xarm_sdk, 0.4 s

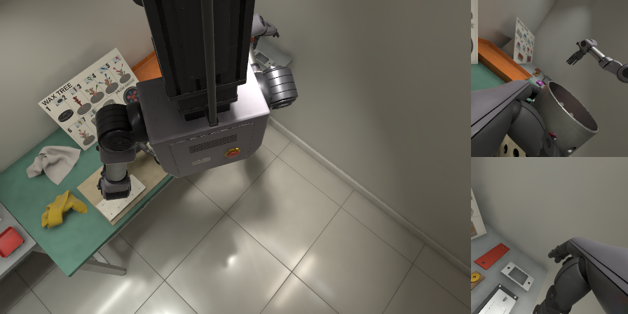R 584 -424 273, 6 -1 -100, 56 -83 4, 96, tips 15 -12 123, 26 105 124, 5 106 125, -16 106 122, -40 102 103. L 251 160 118, -46 -85 -24, -88 48 -2, 96, tips 15 10 123, 26 -106 124, 5 -102 126, -16 -101 122, -38 -95 107. Base. Camera -417 78 1432, 36 -15 -92, -31 -95 4
right.set_servo_cartesian([583.8, -423.5, 273.1, 177.4, -2.6, 34.0])
right.set_gripper_position(850)
right.move_thumb(15.0, -12.0, 123.1)
right.move_index(25.9, 105.4, 124.4)
right.move_middle(5.0, 106.3, 125.3)
right.move_ring(-16.1, 106.2, 121.7)
right.move_little(-39.7, 102.0, 103.2)
left.set_servo_cartesian([251.1, 159.7, 117.7, -174.2, -75.9, -124.2])
left.set_gripper_position(850)
left.move_thumb(15.2, 10.1, 123.0)
left.move_index(26.0, -106.1, 123.8)
left.move_middle(5.0, -101.5, 125.8)
left.move_ring(-15.7, -101.3, 122.0)
left.move_little(-38.3, -95.4, 106.5)
base.move(0.0, 0.0, 0.0)

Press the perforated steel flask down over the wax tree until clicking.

right.set_servo_cartesian([584.0, -423.3, 273.1, 177.5, -2.6, 34.1])
left.set_servo_cartesian([251.6, 160.0, 104.5, -174.3, -75.8, -124.1])
left.set_gripper_position(741)
left.move_thumb(15.8, -20.0, 125.0)
left.move_index(24.0, -80.3, 128.5)
left.move_middle(4.0, -83.6, 125.7)
left.move_ring(-14.6, -92.2, 123.1)
left.move_little(-40.2, -94.3, 106.5)
base.move(-0.1, -0.1, 0.0)
